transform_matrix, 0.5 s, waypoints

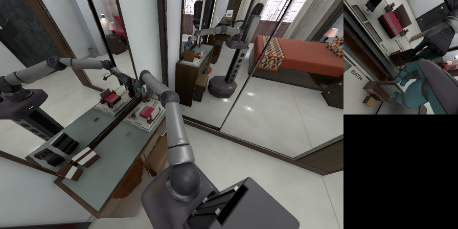R 830 -199 147, 15 -30 -94, 86 51 -3, 19, tips 15 29 125, 23 63 126, 6 63 125, -10 41 61, -22 40 55. Base. Head -38 48. Camera 6 104 775, 53 -41 -75, -61 -79 0
matrix: -0.492 0.858 0.147 0.830 0.803 0.513 -0.304 -0.199 -0.336 -0.031 -0.941 0.147; gripper: 0.019; thumb: 0.015 0.029 0.125; index: 0.023 0.063 0.126; middle: 0.006 0.063 0.125; ring: -0.010 0.041 0.061; little: -0.022 0.040 0.055
base: 0.000 0.000 0.000
head: -0.657 0.843

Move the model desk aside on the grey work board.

matrix: -0.540 0.828 0.150 0.744 0.786 0.560 -0.262 -0.034 -0.300 -0.024 -0.953 0.166; gripper: 0.035; thumb: 0.015 0.021 0.125; index: 0.023 0.071 0.126; middle: 0.006 0.071 0.125; ring: -0.010 0.040 0.066; little: -0.021 0.039 0.060
head: -0.655 0.843
